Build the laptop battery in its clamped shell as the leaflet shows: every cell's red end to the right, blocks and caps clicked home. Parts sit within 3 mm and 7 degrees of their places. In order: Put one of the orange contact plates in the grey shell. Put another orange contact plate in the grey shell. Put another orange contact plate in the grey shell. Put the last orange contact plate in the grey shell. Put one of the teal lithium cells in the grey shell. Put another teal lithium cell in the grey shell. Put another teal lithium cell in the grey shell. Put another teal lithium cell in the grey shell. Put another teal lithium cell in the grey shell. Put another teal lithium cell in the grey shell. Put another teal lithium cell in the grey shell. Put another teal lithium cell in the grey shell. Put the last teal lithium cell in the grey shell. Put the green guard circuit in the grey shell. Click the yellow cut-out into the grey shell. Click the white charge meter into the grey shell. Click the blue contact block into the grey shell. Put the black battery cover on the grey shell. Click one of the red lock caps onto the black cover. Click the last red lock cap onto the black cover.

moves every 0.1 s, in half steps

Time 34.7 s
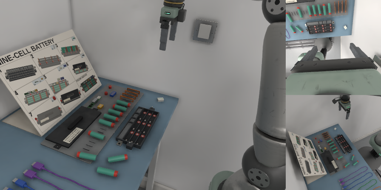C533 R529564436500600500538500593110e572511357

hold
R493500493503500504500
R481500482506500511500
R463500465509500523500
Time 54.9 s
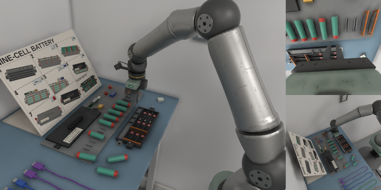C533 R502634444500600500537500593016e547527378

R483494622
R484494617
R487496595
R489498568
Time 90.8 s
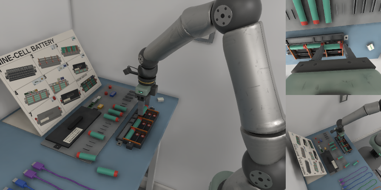C533 R513634431500600500538500593064e553520371

R500506500
R500510500
R500510502
R500510502
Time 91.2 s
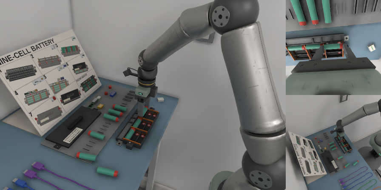C533 R513636431500600500538500593064e552521372

R500510500
R500512498
R500508500
R500504500
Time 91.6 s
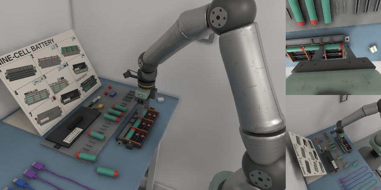C533 R513638431500600500538500593064e551522373

hold
hold
hold
R500502500498500500510
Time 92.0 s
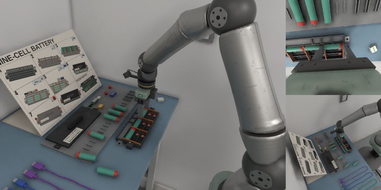C533 R512638431500600500538500593065e551522373

R500502500498500500506
hold
hold
hold
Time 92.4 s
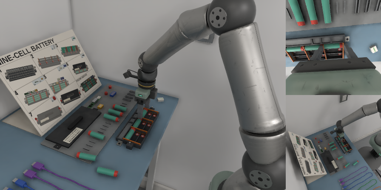C533 R513638431500600499538501593070e551522373

hold
R500490500
R498482500502502500500
R492484501502512500500
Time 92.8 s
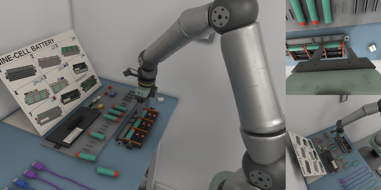C533 R512636431500600500540500592070e552521372

R484490500500526500511
R470494500500548500500
R455496498500570500500
R447496499500580498500
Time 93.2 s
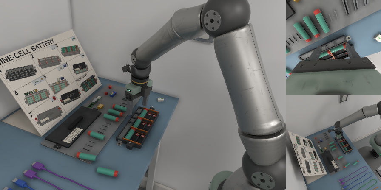C533 R504634431500600500574500567081e548523371

R445494500500584500500
R445494500500586500500
R445496500500588500500
R445496500500586500500
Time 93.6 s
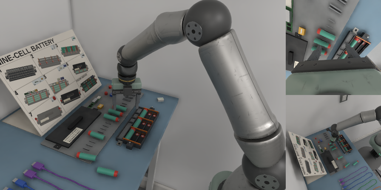C533 R492633431500600500600500508081e538527368

R449496499500582500500
R460496500500566500500
R470498500500548500500
R484502500500526500500
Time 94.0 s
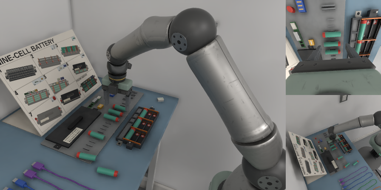C533 R484632431501600500593499463081e530531365

R494506499500508502500
R500506500
R500502500500500500500
hold
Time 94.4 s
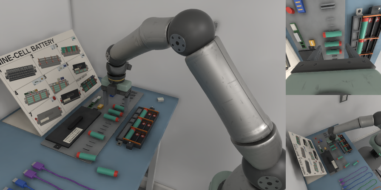C533 R484633430500600499592500462081e530532365

hold
hold
R500508500
R498516500500498500500
R498520500
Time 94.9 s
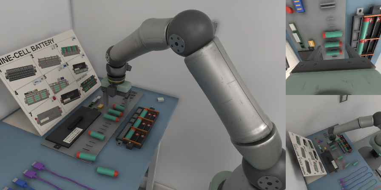C533 R484635430500600500593500463081e529533366

R498520500
R500516500
R500510500
hold
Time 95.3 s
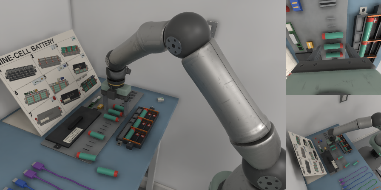C533 R484638431500600499593500463081e528534367

hold
R500500500502498500474
hold
R500500500500500500500
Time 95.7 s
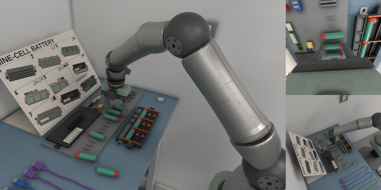C533 R483639431500600500593500464064e528534366

hold
hold
hold
R500486500
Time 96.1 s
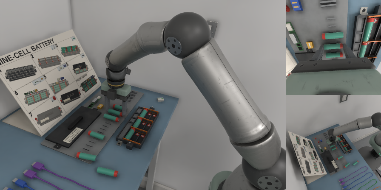C533 R484638431500600500593500463064e528534366

R500474498
R503472494500494500500
R506478487500482500500
R518486469500460500500
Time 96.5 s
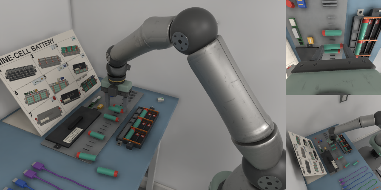C533 R485633428500600500596500473064e531531365

R531490451500436500500
R540492440500420500500
R541494434498412500500
R541496432498410498500
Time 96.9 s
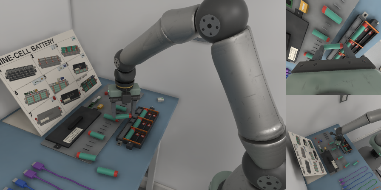C533 R493632415500600500594500535064e542522360

R543498431500408498500
R543500431500410500500
R539502436500414500500
R531502449500432498500
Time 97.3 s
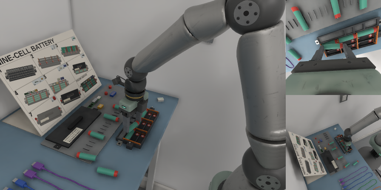C533 R502632400500600500552500585064e554515356

R521502465498452498500
R511508480498474500500
R505512493500492500500
hold
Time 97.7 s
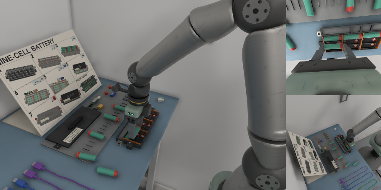C533 R505634397500600500537500593064e557514354

R500504500
hold
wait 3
R500502500
R500506500
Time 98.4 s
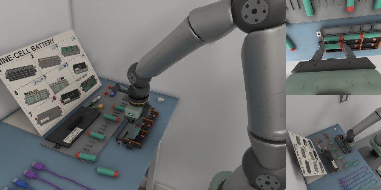C533 R505634397500600500537500593064e556514355

R500510500
R500510500
R500510500
R500510500
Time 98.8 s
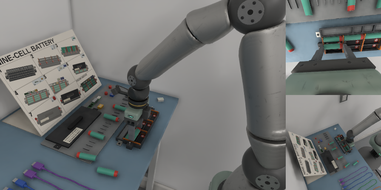C533 R505636397500600500537500593064e555515355

R500510500
R500508500
hold
hold
hold
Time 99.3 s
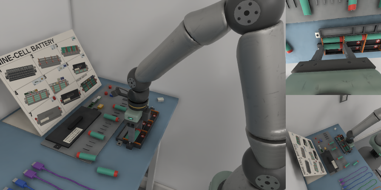C533 R505638397500600500537500593064e554515356

R500500500500500500510
R500500500500500500506
hold
hold
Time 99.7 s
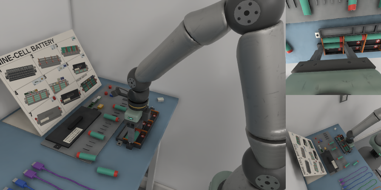C533 R505638397500600500537500593070e554515356

hold
hold
R500490500
R498482500500498500500
R490484501500488500500
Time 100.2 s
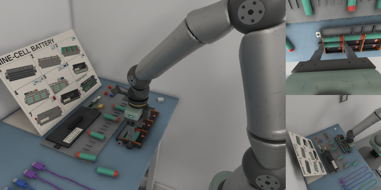C533 R504635397500600500536500593070e555515355

R478492501500474500511
R464496499500452500500
R447496497500430500500
R437496497500420500500
